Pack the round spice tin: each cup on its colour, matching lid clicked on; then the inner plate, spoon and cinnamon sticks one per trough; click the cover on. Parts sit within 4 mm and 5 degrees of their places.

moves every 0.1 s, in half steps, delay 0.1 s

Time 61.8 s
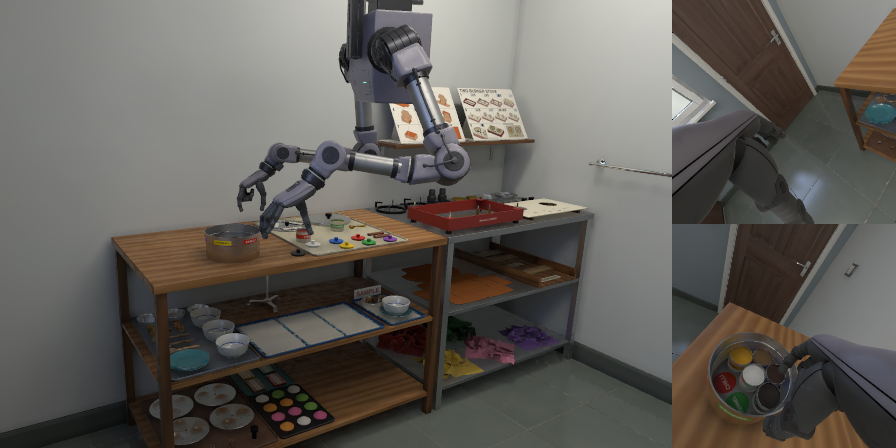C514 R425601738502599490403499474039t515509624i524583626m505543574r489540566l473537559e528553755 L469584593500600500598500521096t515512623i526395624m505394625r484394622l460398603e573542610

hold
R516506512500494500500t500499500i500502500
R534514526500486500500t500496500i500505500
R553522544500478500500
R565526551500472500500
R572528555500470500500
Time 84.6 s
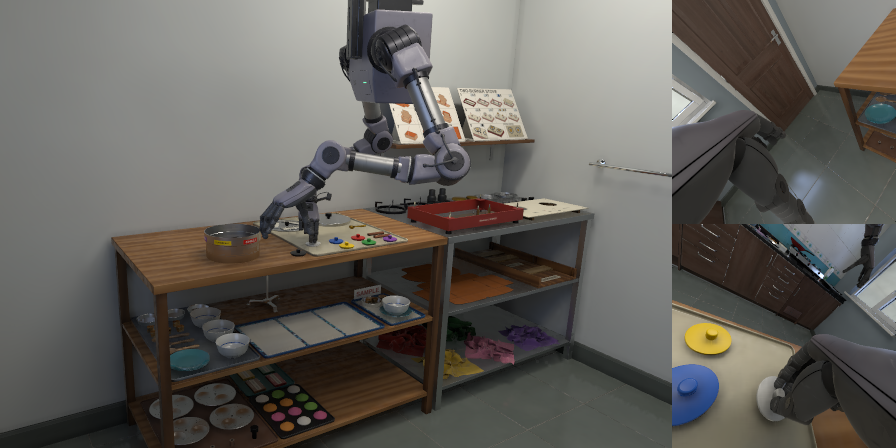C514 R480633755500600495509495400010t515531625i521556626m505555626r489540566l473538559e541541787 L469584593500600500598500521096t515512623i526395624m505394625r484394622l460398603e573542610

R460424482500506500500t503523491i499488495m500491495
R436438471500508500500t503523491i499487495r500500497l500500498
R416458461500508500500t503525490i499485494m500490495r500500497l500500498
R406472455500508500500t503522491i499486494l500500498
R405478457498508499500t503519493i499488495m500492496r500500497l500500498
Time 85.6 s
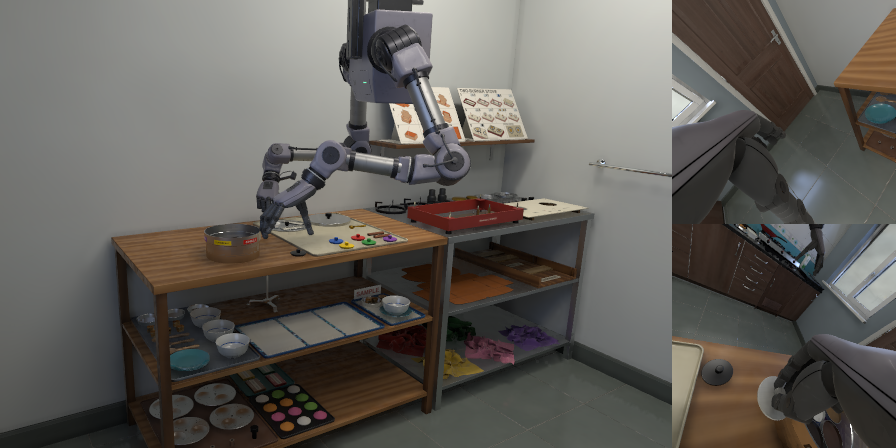C514 R441611737500600496495496400006t515535624i521556626m505555625r488541558l473539553e518551773 L469584593500600500598500521096t515512623i526395624m505394625r484394622l460398603e573542610

R406480458500508500500
R408488459500506500500t503520492i499487495r500501499l500501499
R416496461500506500500
R434512470500506500500t503523491i499485494m500490495r500501500
R458522481501504503500t503526489i499484493m500489494
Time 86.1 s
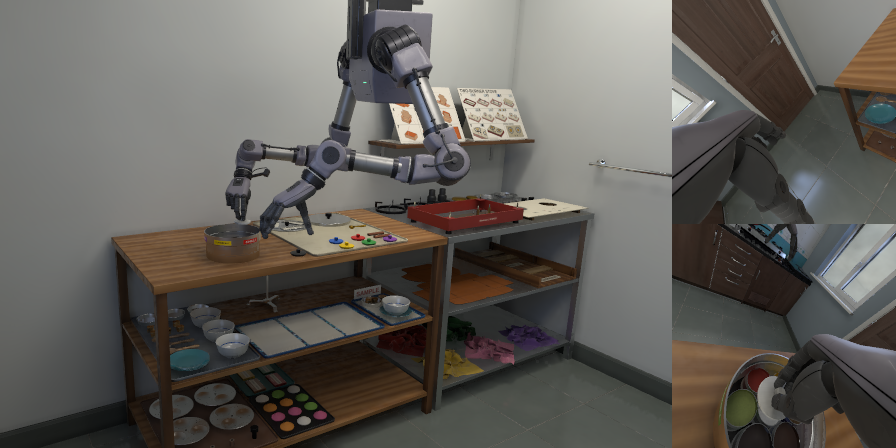C514 R416607726500600495489495401006t515535624i521556626m505555625r488542556l472540551e495552758 L469584593500600500598500521096t515512623i526395624m505394625r484394622l460398603e573542610

R482516492501502503500t504527489i499483493
R495506497
Rt504523490i499485494m500490495
Rt503519493i499487495m500492496
R502506501
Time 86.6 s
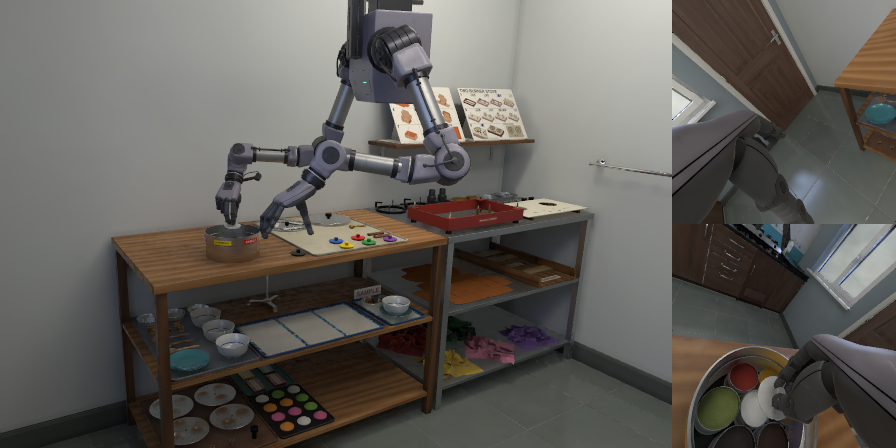C514 R410610723499600495487495401005t515535624i521556626m505555625r488543556l472540551e490550754 L469584593500600500598500521096t515512623i526395624m505394625r484394622l460398603e573542610

R500532500497500498500
R500556500493500496500
R498552499495500497500t503520492
R498538499t503523491i499485494m500491495
R500528500t503521492i499486495m500491496
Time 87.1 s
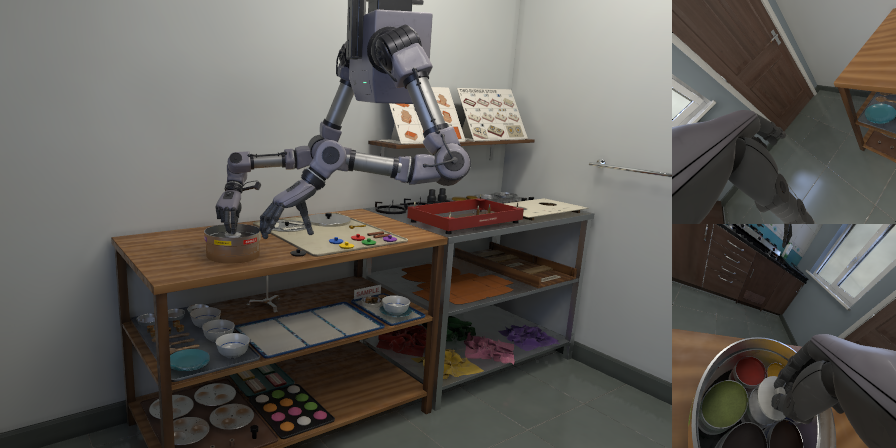C514 R411620723501600492487492401006t515535624i521556626m505555625r488543556l472540551e486549753 L469584593500600500598500521096t515512623i526395624m505394625r484394622l460398603e573542610

R500522500t503519493i499487495m500492496
R500516500
R501514498
R504518500
R508520502
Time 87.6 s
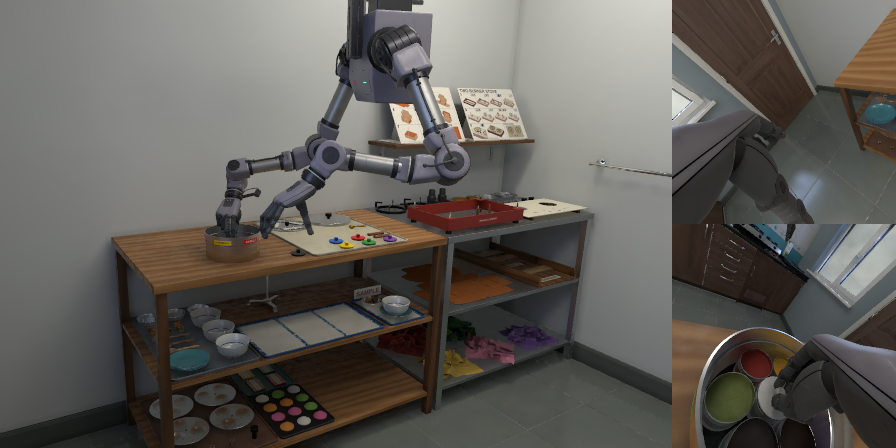C514 R411626723501600492487492401006t515535624i521556626m505555625r488543556l472540551e484548752 L469584593500600500598500521096t515512623i526395624m505394625r484394622l460398603e573542610

R511528504t503522492i499486494
R516534504t502524490i499485494m500490495
R519536504t503526489i499483493m500488494
R518532501
R510518499
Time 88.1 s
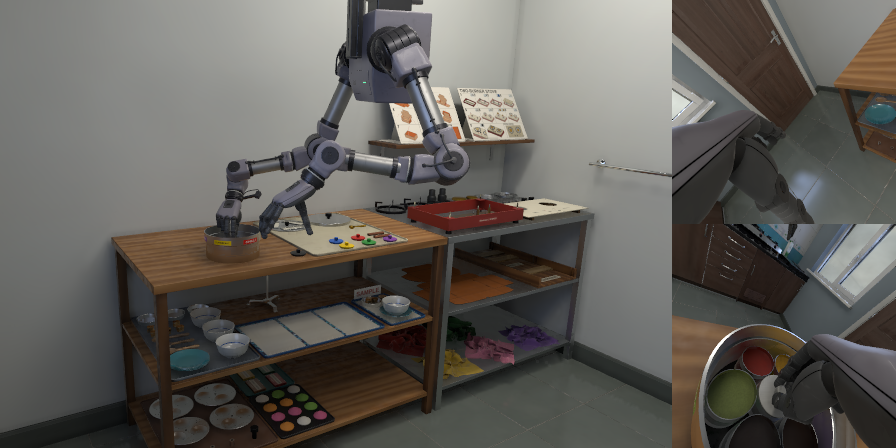C514 R411627723500600492487492401005t516537623i521557626m505555625r488543556l472540551e484548752 L468585593500600500598500521096t515512623i526395624m505394625r484394622l460398603e573542610

R504500498
R501488498
R500478500
R497482501t502518493i499486495m500491496
R500492500i499487495m500492496
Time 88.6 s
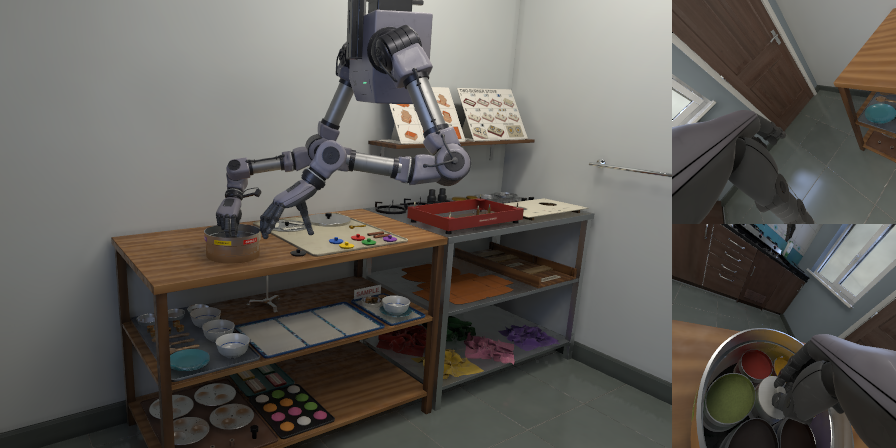C514 R411624723501600492487492401005t515536623i521557626m505555625r488543556l472540551e485549753 L469584593500600500598500521096t515512623i526395624m505394625r484394622l460398603e573542610

hold
Rt502521492i499486494m500490495
R500502500t502517494i499489496m500492496
R498508499t501506498i500496499m500497499
R497514498t500500499i500501500m500501500
